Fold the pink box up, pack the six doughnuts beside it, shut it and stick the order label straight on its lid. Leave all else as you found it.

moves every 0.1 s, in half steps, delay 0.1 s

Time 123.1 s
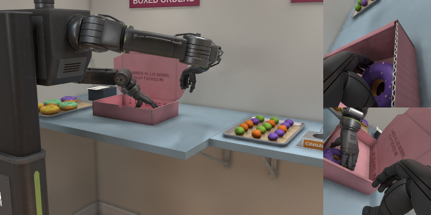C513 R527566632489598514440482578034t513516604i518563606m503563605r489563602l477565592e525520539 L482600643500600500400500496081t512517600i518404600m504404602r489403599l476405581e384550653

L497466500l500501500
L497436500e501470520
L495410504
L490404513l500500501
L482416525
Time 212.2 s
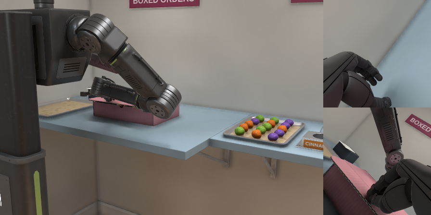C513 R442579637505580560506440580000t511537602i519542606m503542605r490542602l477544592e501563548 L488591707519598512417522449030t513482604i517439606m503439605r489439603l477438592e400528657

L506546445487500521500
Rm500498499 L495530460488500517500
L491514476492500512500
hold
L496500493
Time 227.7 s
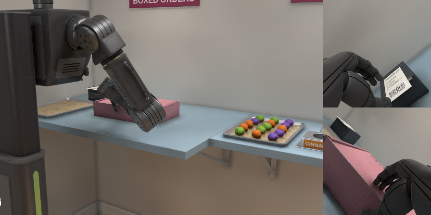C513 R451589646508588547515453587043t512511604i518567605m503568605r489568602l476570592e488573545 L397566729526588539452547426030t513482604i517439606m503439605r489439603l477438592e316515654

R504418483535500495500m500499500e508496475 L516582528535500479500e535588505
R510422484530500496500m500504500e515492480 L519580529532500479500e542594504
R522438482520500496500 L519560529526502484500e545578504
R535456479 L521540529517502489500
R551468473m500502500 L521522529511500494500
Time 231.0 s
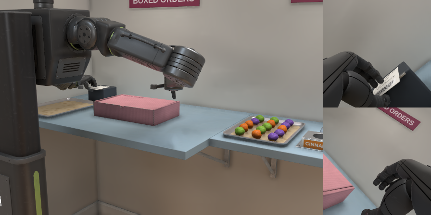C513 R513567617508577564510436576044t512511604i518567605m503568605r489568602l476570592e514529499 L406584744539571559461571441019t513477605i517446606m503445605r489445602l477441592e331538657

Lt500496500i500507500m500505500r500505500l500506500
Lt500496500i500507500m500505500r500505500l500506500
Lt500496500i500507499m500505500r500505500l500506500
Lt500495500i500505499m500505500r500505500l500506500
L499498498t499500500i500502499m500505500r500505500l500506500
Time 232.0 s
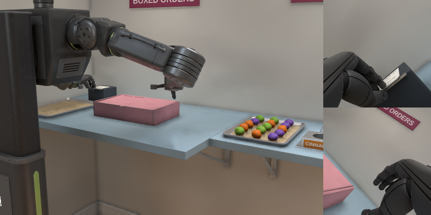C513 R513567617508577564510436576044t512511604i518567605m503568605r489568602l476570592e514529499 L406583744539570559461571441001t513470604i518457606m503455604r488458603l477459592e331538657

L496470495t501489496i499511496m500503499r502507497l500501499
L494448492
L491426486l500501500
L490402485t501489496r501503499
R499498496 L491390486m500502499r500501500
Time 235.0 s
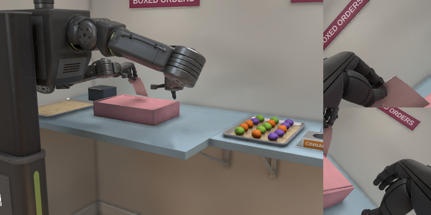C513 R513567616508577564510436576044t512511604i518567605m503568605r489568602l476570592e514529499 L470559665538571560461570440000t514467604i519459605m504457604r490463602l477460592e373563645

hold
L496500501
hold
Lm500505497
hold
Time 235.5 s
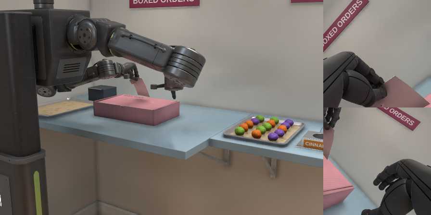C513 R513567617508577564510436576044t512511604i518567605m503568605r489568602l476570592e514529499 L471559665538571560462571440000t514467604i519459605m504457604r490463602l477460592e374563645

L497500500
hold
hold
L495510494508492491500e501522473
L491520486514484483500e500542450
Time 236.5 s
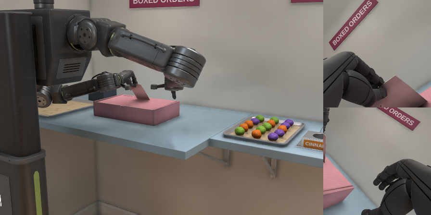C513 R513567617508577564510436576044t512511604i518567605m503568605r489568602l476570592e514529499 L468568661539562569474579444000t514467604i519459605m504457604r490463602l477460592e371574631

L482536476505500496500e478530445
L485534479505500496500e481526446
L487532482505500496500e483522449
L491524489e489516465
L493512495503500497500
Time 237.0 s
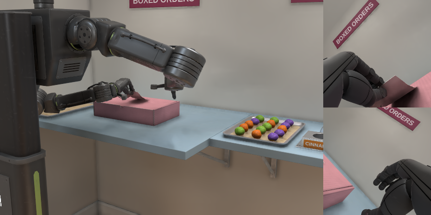C513 R513567616508577564510436576044t512511604i518567605m503568605r489568602l476570592e514529499 L466575656540558570476581447000t514467604i519459605m504457604r490463602l477460592e367579620

L496502498502500499500
hold
hold
hold
hold
hold
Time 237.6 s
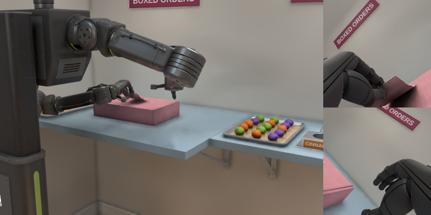C513 R513567616508577564510436576044t512511604i518567605m503568605r489568602l476570592e514529499 L465576656541558571476582447000t514467604i519459605m504457604r490463602l477460592e366580619

L497498503
hold
Lt503489497m500505497
hold
hold
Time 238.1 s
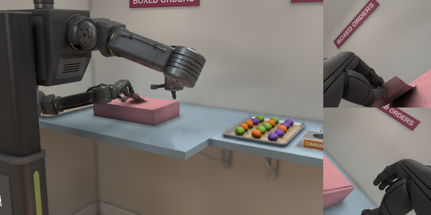C513 R513567617508577564510436576044t512511604i518567605m503568605r489568602l476570592e514529499 L465576657541558571476582447000t514467604i519459605m503458603r490463602l477460592e366580620

L496500498t502492497i498506497m501503498
Lt501494497i498505498m501502499
L495504497t501495498m500501500
L496506495502500499500t501495498i499502499m499500500r500499500
L495514494t501496499
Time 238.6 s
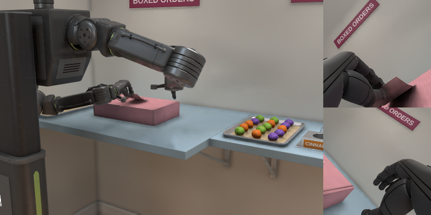C513 R513567617508577564510436576044t512511604i518567605m503568605r489568602l476570592e514529499 L465576656541558571476582447000t514469604i518460605m504458603r490463602l477460592e366580619

L495520494503500497500i500501500
L493524495503500497500t500496499
L493524495506500498500m501500500
L495518497t500497499
L496510498502500499500m500499500
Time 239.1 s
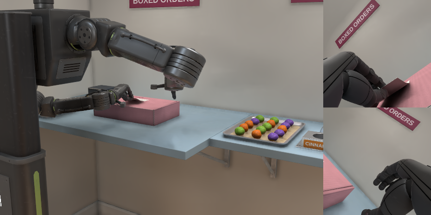C513 R513567616508577564510436576044t512511604i518567605m503568605r489568602l476570592e514529499 L465580655542555572477583450000t514469604i518459605m504457603r490462602l477460592e365580618

hold
Lm500498501r500501499
hold
Lt500495498m500500501
L497498500500502500500t500490497i499504499m500502500
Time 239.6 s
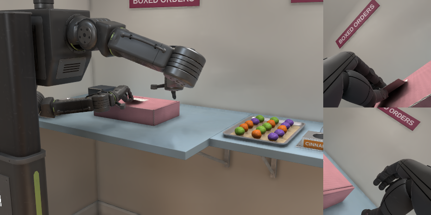C513 R513567616508577564510436576044t512511604i518567605m503568605r489568602l476570592e514529499 L464581655542555573477584450000t514469604i518459605m504455604r489462601l477460592e365580618

L497498500500506500500t501487495i499506497m500503499
L494500499500508500500r501502499
L493500498500508500500t501488496i499508497m500502499
L493500498500508500500i499509497
L494498499500508500500t500489496
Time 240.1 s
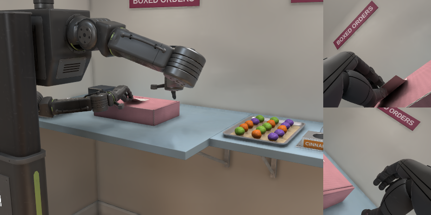C513 R513567616508577564510436576044t512511604i518567605m503568605r489568602l476570592e514529499 L464581655545555570475583451000t514467604i518458605m503457604r490461602l477460592e362580619

Lt500488496m500502499
hold
hold
L496500498499502498500
L494500499499506498500
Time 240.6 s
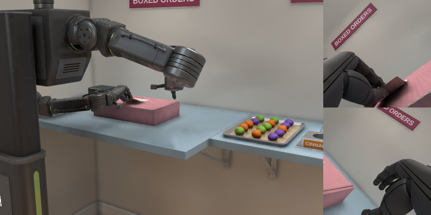C513 R513567616508577564510436576044t512511604i518567605m503568605r489568602l476570592e514529499 L464581655547555569473583452000t514467604i518459605m503457604r490461602l477460592e361580620

L493500498500508500500
L494498499500508500500
hold
hold
L497500500
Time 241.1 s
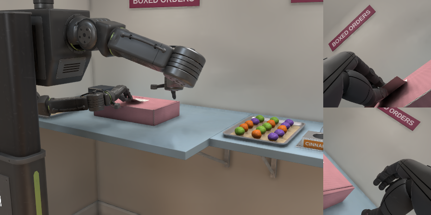C513 R513567617508577564510436576044t512511604i518567605m503568605r489568602l476570592e514529499 L463581655550555567471583453000t514467604i518459605m503457604r490461602l477460592e359579622

hold
hold
hold
Lt500491497i499506498
Lt500497499i500502499m500501500r500501500
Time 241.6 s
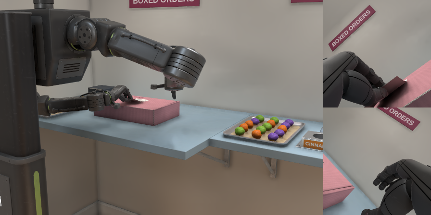C513 R513567616508577564510436576044t512511604i518567605m503568605r489568602l476570592e514529499 L463581655550555567471583453000t514467604i518458605m503457604r490461602l477460592e359579622

L497498500t500501500i500499500m500499500r500499500
Lt500501500m500498500r500498500l500498500
Lt500501500i500497501m500497500r500497500l500497500
Lt500502500i500496501m500497500r500497500l500497500
Lt500505499i500494499m500494500r500493500l500494500
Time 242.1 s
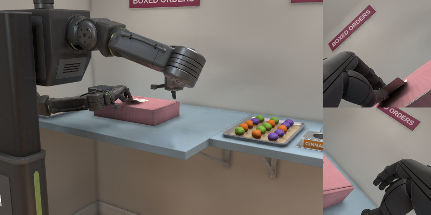C513 R513567617508577564510436576044t512511604i518567605m503568605r489568602l476570592e514529499 L463581655550555567471583453001t514470605i518458605m503455604r490459602l477458592e359579622

Lt499507500i500492500m500493501r500491500l500489500
Lt499507500i500490500r500492500l500491500
Lt499506500r500493501
Li500496500l500496500
Lt499503500m500499500
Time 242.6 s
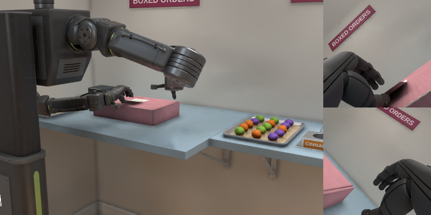C513 R513567617508577564510436576044t512511604i518567605m503568605r489568602l476570592e514529499 L464581655550555567471583453017t513478604i517448606m503448605r490448602l477448592e359579622

L496496498
L496494498t499501500
L495494497t499500500
L488492486t500496500
L480492473t500495500
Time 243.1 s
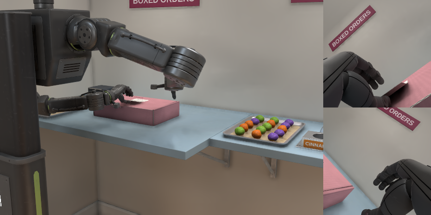C513 R513567616508577564510436576044t512511604i518567605m503568605r489568602l476570592e514529499 L463581655550555567471583453020t512479604i518447605m503447605r490447602l477445592e359579622

L474494462
L473494458e480502488
L480498470e486502493
Lt500499500
hold
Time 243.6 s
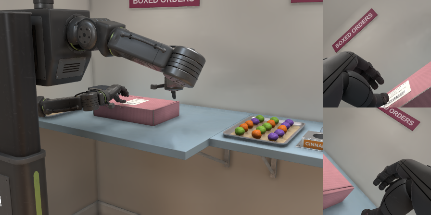C513 R513567616508577564510436576044t512511604i518567605m503568605r489568602l476570592e514529499 L459580647550555567471583453015t512474604i518447605m503447605r490447602l477445592e355580619

L497498500
hold
R494498505 L497498500498500501500
R479502541499502498500 L504494507489504509500
R460506580497502500500 L508488516480510519500
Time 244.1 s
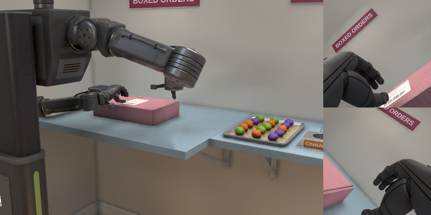C513 R512567618508577564511436576044t512511604i518567605m503568605r489568602l476570592e515530501 L459579648549557566470582451014t513474604i518447605m503447605r490447602l477445592e355580619

R444508611493500501500 L514484523471514527500
R438512622 L516484526467516530500
R436516621492498499500 L518486524467516530500e525476552
R439520611493498501500 L518488524470518530500
R451522588494500499500 L519490526472518531500
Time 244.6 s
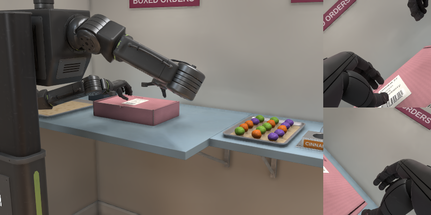C513 R501570643508580560511440579044t512511604i518567605m503568605r489568602l476570592e516544526 L463578652541579545449561440014t513474604i518447605m503447605r490447602l477445592e359576628

R463526562 L520492527472520531500
R480532532497500500500 L521494529472520531500
R490534513 L524496529472522531500
R496540501500500500500 L526498531474522532500
R497542497 L527498532474522532500
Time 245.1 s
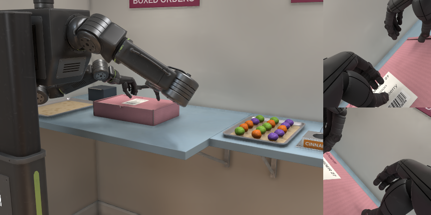C513 R496577651507581558510441580044t512511604i518567605m503568605r489568602l476570592e513551535 L468578658525594523428533440014t513474604i518447605m503447605r490447602l477445592e368568640

R499532498 L527500535474524532500
R499516498 L528500534474524532500e550438554
L528504534474524532500e550428557
L528506537476524530500e550422554
Rt501496501 L525506534479520525500e546428543
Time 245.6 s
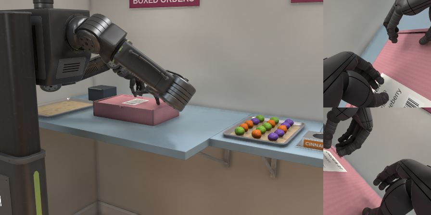C513 R496581651508581558511441580041t512514604i518567605m503568605r489568602l476570592e511553534 L473579664505600504414506449014t513474604i518447605m503447605r490447602l477445592e376558649

L521508529483516520500e540438532
Rt501495501 L514516520490510513500e525456521
Rt501494501 L507526515e513478510
L502528506
Rt501493500 L497524497
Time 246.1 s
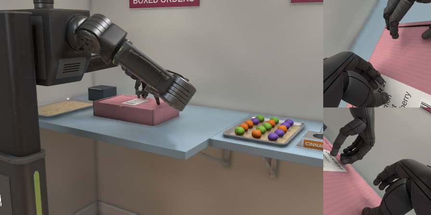C513 R496581651508581558511441580041t513514604i518567605m503568605r489568602l476570592e511553534 L476582669492600495410491458014t513474604i518447605m503447605r490447602l477445592e384546656

Rt501492500 L485514476
L473506455e471508506
Rt501492500 L459504432e457498515
Rt501491500 L451504419e454484523
L448504418e455474524
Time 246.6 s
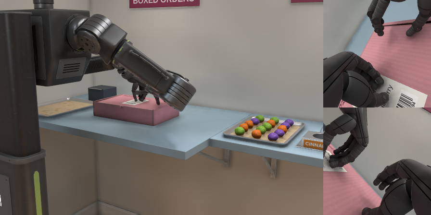C513 R496581651508581558511441580041t512514604i518567605m503568605r489568602l476570592e511553534 L472584662493600496410492457014t513474604i517447605m503447605r490447602l477445592e380547656

Rt501490501 L450504427e462466526
L454502455e465466524
Rt501490501 L455502483e464474519
Rt501489500 L449502511e452482514
L446502526
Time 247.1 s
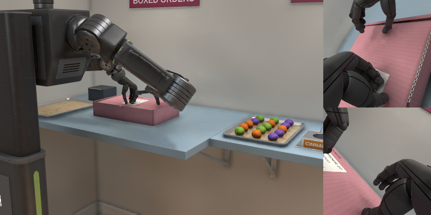C513 R496581651508581558511441580041t512513605i518567605m503568605r489568602l476570592e511553535 L462584651493600496410492457014t513474604i518447605m503447605r490447602l477445592e371541661

Rt501488500 L462502532
L482502531
Rt502488500 L504502536
Rt502487500 L519500544i500499501
L532500557m500499501
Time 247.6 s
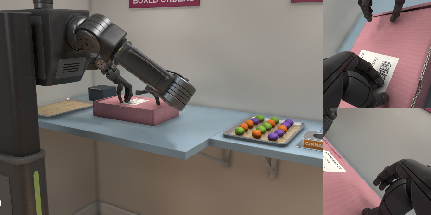C513 R496581651508581559510441580042t512513605i518567605m503568605r489568602l476570592e511553535 L457585658493600495410491458013t513474604i518449605m503448604r490447602l477445592e364539663

L541500568
Rt502486499 L550502578i501496501
L552502582
L539502559i501494501m500497501
Rt502486500 L520502530i500493502m500497502
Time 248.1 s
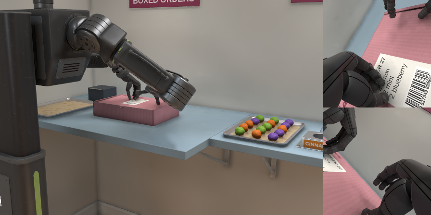C513 R497581651508581559510441580043t512512604i518567605m503568605r489568602l476570592e511553535 L468584674492600494410491458011t513474604i518451604m503450604r490447602l477445592e375537663

Rt502486500 Li500492502m500496502
Lm500496502
Li500493502m500496502
R499502498 L498500501t500503500i500490501m500493501r500497500l500497500
R499476498 L496478501t500508500i500484501m500486501r500492500l500492500
R499450498 L493454501t500513500i500477499m500479500r500488500l500489500
